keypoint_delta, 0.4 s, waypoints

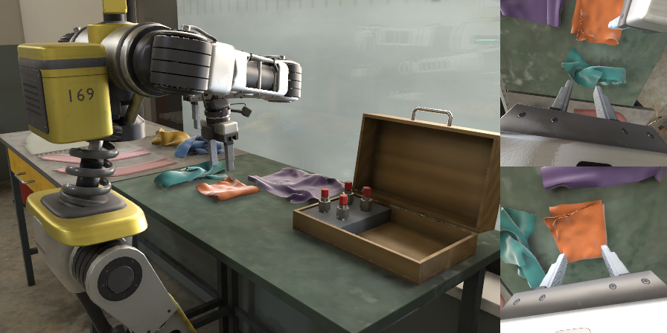R -82 357 1258, 5 100 4, 62 0 -78, 64. L -141 276 1407, 0 100 0, -83 0 -56, 40. Base. Camera 1207, 0 28 96, 100 1 0

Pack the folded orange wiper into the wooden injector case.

R513569520489500492488501492 B500500500
